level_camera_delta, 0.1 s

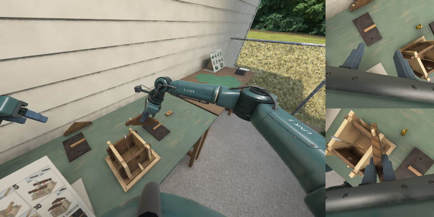R -101 375 397, -51 86 -5, -9 1 100, 13. L -457 264 274, -3 88 47, 100 0 7, 63. Base. Head -5 38. Camera 591, 0 62 79, 100 0 0

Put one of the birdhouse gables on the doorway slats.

R500500500500500500487 L500500500500500500500 B509485446
